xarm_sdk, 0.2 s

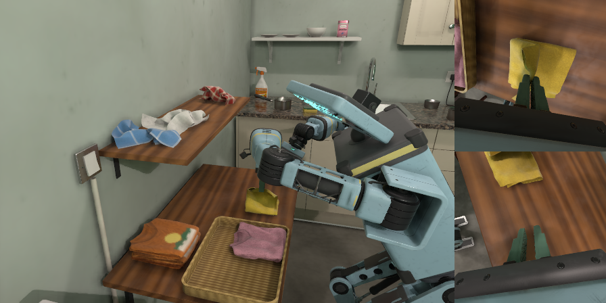R 420 -262 878, 42 48 -77, 91 -17 38, 14. L 477 -58 882, 0 24 -97, 0 -97 -24, 5. Base. Camera 321 1062 1491, 24 -90 -37, -97 -26 -1
right.set_servo_cartesian([420.2, -262.3, 877.8, 153.4, -30.6, 93.7])
right.set_gripper_position(110)
left.set_servo_cartesian([477.4, -57.6, 882.1, -165.9, -0.1, -0.2])
left.set_gripper_position(36)
base.move(0.0, 0.0, 0.0)

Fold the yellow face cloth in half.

right.set_servo_cartesian([420.1, -262.3, 877.8, 153.4, -30.6, 93.8])
left.set_servo_cartesian([478.5, -73.4, 867.1, -165.2, -0.3, -0.2])
left.set_gripper_position(13)
base.move(0.0, -0.1, 0.0)
